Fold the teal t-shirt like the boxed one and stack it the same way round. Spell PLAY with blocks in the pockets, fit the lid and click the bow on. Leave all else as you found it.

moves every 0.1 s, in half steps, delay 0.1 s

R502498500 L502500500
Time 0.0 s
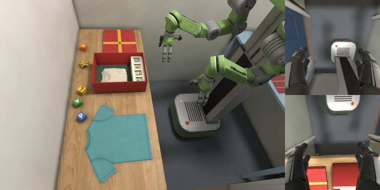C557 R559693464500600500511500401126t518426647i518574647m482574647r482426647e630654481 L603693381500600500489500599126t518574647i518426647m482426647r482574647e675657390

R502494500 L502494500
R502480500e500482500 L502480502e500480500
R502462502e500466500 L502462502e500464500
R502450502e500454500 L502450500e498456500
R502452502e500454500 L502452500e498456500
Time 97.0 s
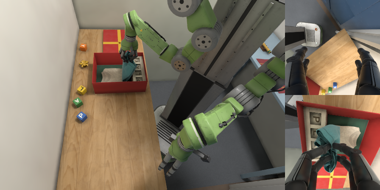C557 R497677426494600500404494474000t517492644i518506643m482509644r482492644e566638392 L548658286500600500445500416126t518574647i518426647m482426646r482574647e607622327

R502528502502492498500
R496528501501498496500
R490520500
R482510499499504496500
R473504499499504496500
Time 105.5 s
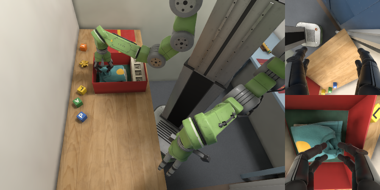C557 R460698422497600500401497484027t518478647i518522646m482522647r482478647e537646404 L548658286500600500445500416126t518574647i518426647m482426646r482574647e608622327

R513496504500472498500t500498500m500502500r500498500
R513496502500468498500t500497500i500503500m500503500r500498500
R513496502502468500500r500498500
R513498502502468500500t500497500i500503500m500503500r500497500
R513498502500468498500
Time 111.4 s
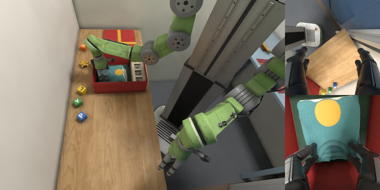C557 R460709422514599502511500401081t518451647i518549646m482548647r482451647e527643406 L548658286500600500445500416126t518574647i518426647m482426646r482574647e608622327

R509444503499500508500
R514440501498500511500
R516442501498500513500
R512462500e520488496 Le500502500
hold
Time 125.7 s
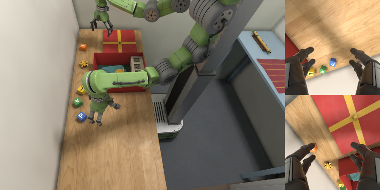C557 R448682494490600499594509468092t518447647i518555646m482557646r482444647e530632483 L470679336496600501468500405094t518553646i518444647m482444646r482556647e540634368

R473506497499492506500t500505500i500494500m500493500r500505500 L463516511501470504500t500494500i500507500m500506500r500493500
R475506496501494506500t500506500i500494500r500505500 L465514510499468504500t500495500m500505500
R475506496501496506500t500505500i500494500m500495500r500505500e482508499 L467510510497468505500t500496500i500505500m500505500r500495500e488500500
R475506496501496506500t500499500m500495500r500505500 L470510512495470505500t500502500i500505500m500505500r500495500
R477504496501496504500t500499500i500496500m500495500r500505500 L471510509495470505500t500501500i500505500m500505500r500495500
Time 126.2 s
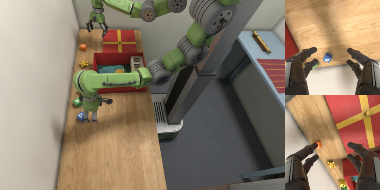C557 R440684493486599499596513474076t518455647i518547646m482549646r482452647e525633483 L459684339494600499495499400078t518545647i518452647m482452646r482548647e534635367

R477504498503494504500t500501500m500495500 L471508509495470505500t500499500i500505500m500504500r500496500
R477506496503494504500i500497500m500496500r500503500 L471508509495470505500i500504500m500504500r500496500
R477506496503496504500t500504500r500502500 L472508511495470505500t500496500
R479506496503496504500t500505500i500491500m500491500r500509500 L472508511495470505500t500496500i500503500m500503500r500497500
R479506498503496506500t500514499i500478497m500478497r500522497 L473508509495470505500t500492499i500512499m500512499r500488499
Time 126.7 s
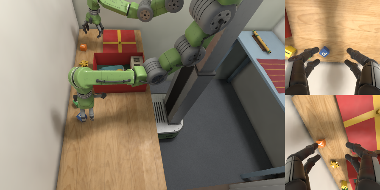C557 R433686492483599500596516478070t518456647i518542646m482543646r482457647e520633483 L451687341492599493523495403070t518544647i518458647m482458646r482542647e529636369

R479506498501496506500t500503500i500499500m500498500r500502500 L475508509495470505500t500498500i500502500m500502500r500498500
R483506497501496504500 L477506510494470503500t500496500i500505500m500505500r500495500
R483504497503496504500t500498500i500508501m500507501r500493501 L477506510494470503500t500500501i500497500m500497500r500503500
R483506497503496504500t500499500i500504500m500504500r500496500 L477506508495470505500m500498500
R481504497501496504500t500501500i500500501m500501500r500499500 L479506508495470505500t500499500i500499500m500499500r500501500
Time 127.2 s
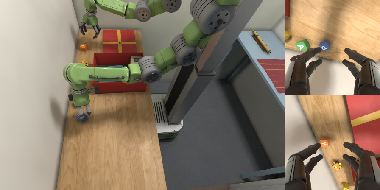C557 R428688491480598501596520482060t518462647i518537646m482537646r482463646e517633483 L444689344492599485549491413058t518538646i518464646m482464646r482536646e524635371

R485506497501494504500 L481502509495470505500
R485504497503494504500m500499500r500501500 L484502511495470505500i500502500m500502500r500498500
R487506498503496504500t500504500i500494499m500494500r500506500 L485502509495470505500t500496500i500506500m500506500r500494500
R489506498503496504500t500502500i500498499m500498500r500502500 L485502507494470503500t500498500i500502500m500502500r500498500
R489504498503496504500t500505499i500492498m500493499r500507499 L489500508494472503500t500496500i500505500m500505500r500495500
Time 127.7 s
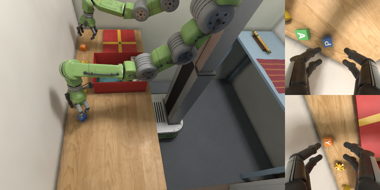C557 R423690491477597502596523487057t518463647i518537647m482536646r482464646e514632483 L438691346493597479571490430057t518537647i518464646m482464646r482536646e519633372

R491504497501496504500t500501500i500501500m500501500r500499500 L491500508497476505500t500499500i500499500m500499500r500501500
R496502499501498504500t500499500 L495500505496482503500t500501500
R498500500t500498501i500503501 L496496503498486502500t500501500
R500498500500498502500 Lr500501500
hold
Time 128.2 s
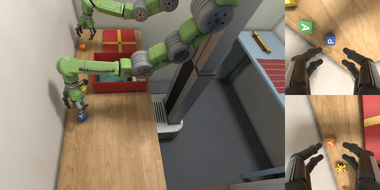C557 R420691490475597503596526489054t518465646i518535646m482535646r482465646e514632483 L436691347496597474584489446053t518535647i518465646m482465646r482535646e515632374

hold
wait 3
R504500499
R504500501
hold
hold
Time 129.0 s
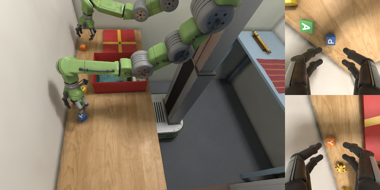C557 R420691490474597502596526490055t518465647i518535647m482535646r482465646e514633483 L436691347496597474584489447054t518535647i518465646m482465646r482535646e515632374

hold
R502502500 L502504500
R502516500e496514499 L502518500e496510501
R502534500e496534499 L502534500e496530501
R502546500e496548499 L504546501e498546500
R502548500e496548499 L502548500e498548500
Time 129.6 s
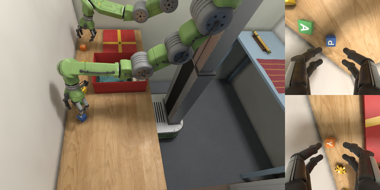C557 R421695490474597502596526490055t518465647i518535647m482535646r482465646e514636483 L436695347496597474584489447054t518535647i518465646m482465646r482535646e515634374

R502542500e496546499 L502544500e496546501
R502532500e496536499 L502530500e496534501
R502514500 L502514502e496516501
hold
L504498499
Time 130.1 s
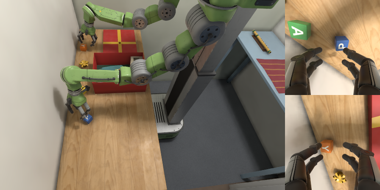C557 R420705490474597502596526490055t518465647i518535647m482535646r482465646e514646483 L436705347496597474584489447054t518535647i518465646m482465646r482535646e515645374

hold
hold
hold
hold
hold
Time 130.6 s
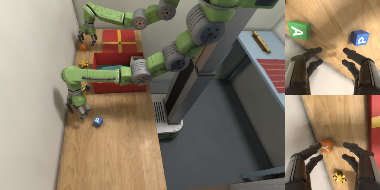C557 R420705490474597502596526490055t518465647i518535647m482535646r482465646e514646483 L436705347496597474584489447054t518535647i518465646m482465646r482535646e515645374

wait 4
R498498500 L508498499500498498500
R494498499502500498500t500501500m500499500r500501500 L516496497502496498500
R489498498501500496500 L525496493505496495500
R487500496499500496500i500499500 L533496490509494492500
R483498497499500496500 L537496489509494492500
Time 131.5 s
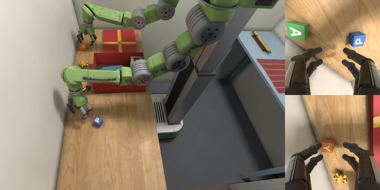C557 R419705490476597503596524490054t518465647i518535647m482535646r482465646e512645483 L439704347498597476585489449054t518535647i518465646m482465646r482535646e516645373

R483498497499500496500 L541496489508494490500
R485498497501502496500 L543500490508492490500
R487500496501502496500 L543500488508492490500
R487500496499500496500 L547502488508492490500
R489504498499500496500 L548506487509492492500
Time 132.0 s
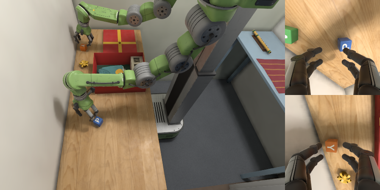C557 R414705489480598503597521489053t518465647i518534647m482534646r482466646e504641483 L449704344507598484587486453054t518535647i518465646m482465646r482535646e520646371

R489506498 L548510487507492493500
R491508497500500498500 L543514488507494493500
R496512499 L527516493505494493500
R500516500500500498500 L514522498505496495500
R502526500 L504528499
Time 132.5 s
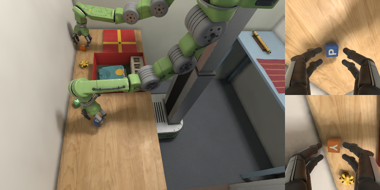C557 R411707489482598502598518489053t518465647i518534647m482534646r482466646e499638483 L459707341514599491589483458054t518535647i518465646m482465646r482535646e525648369

R500530500 L502532500
R502530502 L502528500
R502520502 L502520500
R504510499
L504502501
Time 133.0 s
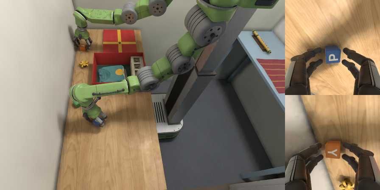C557 R411714489483599502598517489053t518465647i518534647m482534646r482466646e498638483 L460714341516598492589483458054t518535647i518465646m482465646r482535646e524649368

L502500502500500500500
hold
R502498502 L502498500
hold
hold
Rt500506500i500495500m500495500r500505500 Lt500495500i500505500m500505500r500495500
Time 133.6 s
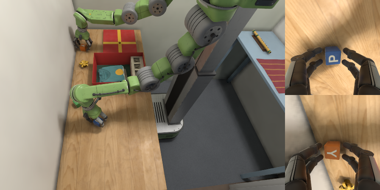C557 R411715489483599502598517489053t518465647i518534647m482534646r482466646e498639483 L460715341516598492589482458054t518535647i518465646m482465646r482535646e524650368

hold
Rt500506499i500495500r500505500 Lt500495500i500505500
R502498500t500506499i500495500m500495500r500505500 Lt500495500i500505500m500505500r500495500
Rt500506500i500495500m500495500r500505500 Lt500495500i500505500m500504500r500495500
Ri500495500m500495500r500505500 Lt500495500i500505500m500504500r500495500
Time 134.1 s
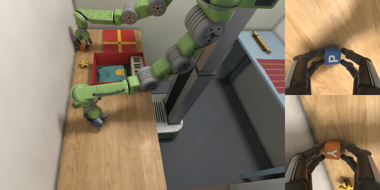C557 R411715489483599502598517489039t518473646i518529647m482529646r482472646e498639483 L460715341516598492589482458041t518528647i518471646m482471646r482529646e524650368

Rt500499500i500499500m500501500r500505500 Lt500498500i500501500m500504500r500495500
Rt500506498i500490498m500491498r500508498 Lm500500501r500499500
Rt500513495i500481494m500481494r500517494 Lt500493498i500511498m500509498r500491498
Rt500519493i500473490m500473490r500524491 Lt500486496i500521494m500519494r500481494
Rm500475491 Lt500482493i500527490m500526490r500475490
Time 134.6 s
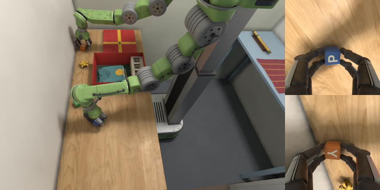C557 R411715489483599502598517489036t518475646i518527647m482527646r482475646e498639483 L460715341516598492589482458037t518526647i518473647m482473647r482526647e524650368

Rt500517494 Lr500476491
Lt500483494
Lr500477492
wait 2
R506486501 L502486502
R508474501 L504474501
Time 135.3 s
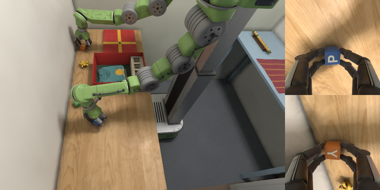C557 R411715489483599502598517489035t518476646i518527646m482526646r482475646e498639483 L460715341516598492589482458035t518524646i518474646m482474646r482525646e524650368

R513468502 L507460503
R516466501500504500500 L511456506500498500500
R518472501500516500500 L514456510500496500500
R518482501500526500500 L517460513500492500500
R518488501500530498500 L522464520500492500500
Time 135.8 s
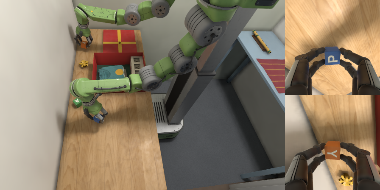C557 R415707489483598504596517480035t518476646i518527646m482526646r482475646e503641482 L462704343515599493590483461035t518524646i518474646m482474646r482525646e527649369

R520490500498530498500 L527466526500492500500
R520490500500530500500 L530468531502492500500
R522492500500532500500 L532470533502490502500
R520492498500532500500 L535474536500490502500
R518492499500532500500e502504498 L537476538500490500500e533488516
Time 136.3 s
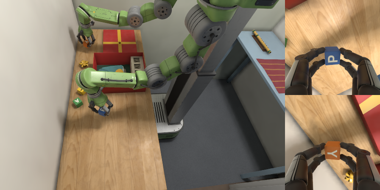C557 R419706489485599507588517456035t518476646i518527646m482526646r482475646e506642481 L469697350514599494593485467035t518524646i518474646m482474646r482525646e533649372

R518494499500530498500 L538478540500492500500
R518494501500530500500 L538480540502492500500
R518498499500530500500 L538482540502492500500
R516496499500530500500 L538482540502492500500
R514494499498532498500 L537484538500492500500
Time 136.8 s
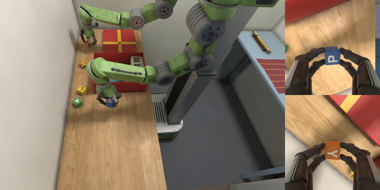C557 R424704489488599511571517431035t518476646i518527646m482526646r482475646e509644480 L479691361514599496596486475035t518524646i518474646m482474646r482525646e545647377

R514496499498532498500 L535484534500490500500
R514496498500530500500 L532484533500490500500
R514496498500530500500 L532486533502492500500
R510496498500530500500 L534486530502492500500
R510496500500532500500 L534486530502492498500
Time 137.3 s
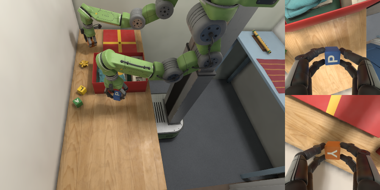C557 R427704489492599513551516415035t518476646i518527646m482526646r482475646e509644480 L487687370513599497597486482035t518524646i518474646m482474646r482525646e552644379

R510496500500532500500 L534486530500492498500
R510496498500530500500 L532486531500492500500
R508498499500530500500 L532486529500490500500
R508498499500530500500 L532488531502490500500
R508496499500532500500 L532490531502492500500
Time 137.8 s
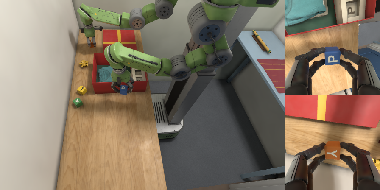C557 R429704489496599515525516404035t518476646i518527646m482526646r482475646e509644479 L495684377514599498598486490035t518524646i518474646m482474646r482525646e561640381

R510496500500532500500 L532492531500492500500
R510496500500530500500 L532492531500492500500
R510496498500530500500 L532494533500492498500
R510496498500530500500 L531496535500492498500
R510496498500532500500 L529498535502492500500
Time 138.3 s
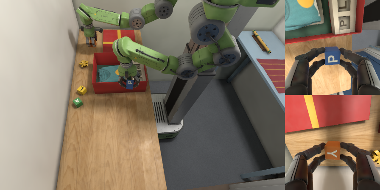C557 R431703488500599516497516401035t518476646i518527646m482526646r482475646e508644479 L503682386514599498599486497035t518524646i518474646m482474646r482525646e569638381

R510496498500532500500 L528498540502492500500
R508494499500530500500 L528500544500492500500
R508494501500530500500 L531502547500492500500
R510492500500532500500 L529502548502494500500
R512492498500532500500 L527502546502494500500
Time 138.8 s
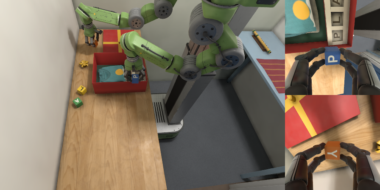C557 R433702488505599515466516407035t518476646i518527646m482526646r482475646e507644479 L511682398514599500599486505035t518524646i518474646m482474646r482525646e575638379

R512492498500530500500 L526502542502494500500
R512492498500530500500 L523504535500492500500
R512490498500530500500 L517506525500494500500
R514490498500528500500 L513516516502496500500e504510497
R517490495500526500500 L510522510e504512497
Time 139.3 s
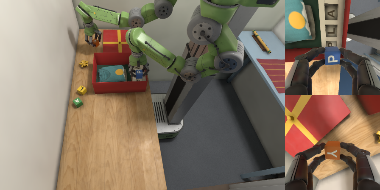C557 R436700488509599513444516418035t518476646i518527646m482526646r482475646e508644479 L515684406514599500599486510035t518524646i518474646m482474646r482525646e576640378

R515492495500520500500 L507524505e504512497
R513494496500514498500e502496500 L504520501
Re500492500 L502512500
R504498499500502500500
hold
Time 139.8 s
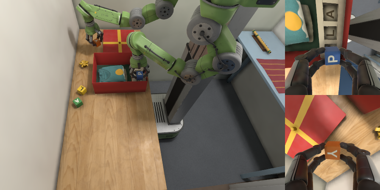C557 R438699487511599512434516426035t518476646i518527646m482526646r482475646e509644479 L516689407514599501598486510035t518524646i518474646m482474646r482525646e577642377

hold
L504502499
L504506499
L504508499
L502508500
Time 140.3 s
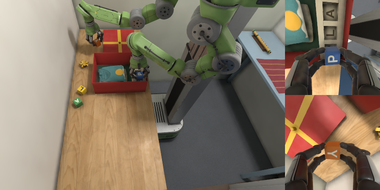C557 R439699487510599512434516426035t518476646i518527646m482526646r482475646e509644479 L517690407514599501598486510035t518524646i518474646m482474646r482525646e577643377

L502510500
L504514499
L504514499
L502514500
L502512500
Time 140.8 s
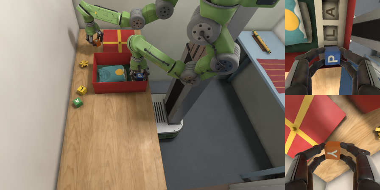C557 R438699487510599512434516426035t518476646i518527646m482526646r482475646e509644479 L517693407514599501598486510035t518524646i518474646m482474646r482525646e577645377

L502512500
L502508500
L502506500
hold
hold
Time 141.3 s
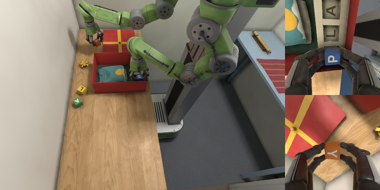C557 R438699487510599512434516426035t518476646i518527646m482526646r482475646e509644479 L517696407514599501598486510035t518524646i518474646m482474646r482525646e578647377

hold
Lt500488497i500520493m500519494r500483495
L500500500t500496499i500507498m500507498r500494499
Lt500501500i500499500m500499500r500501500
L502498500i500499500r500501500
L502490500t500501500i500498500m500498500r500501500
L502482500i500501500m500501500r500499500
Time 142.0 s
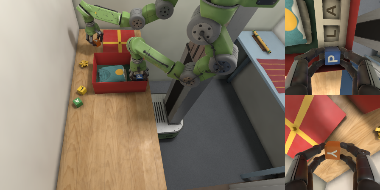C557 R438699487510599512434516426035t518476646i518527646m482526646r482475646e509644479 L517695407514599501598486510039t518526646i518472647m482472646r482527646e577647377

L500476500t500503500i500497500m500497500r500503500
L500472500t500502500i500498500m500498500r500502500
L500468498t500507500i500494500m500494500r500507500
L500468498t500506500m500495500r500506500
L500478500
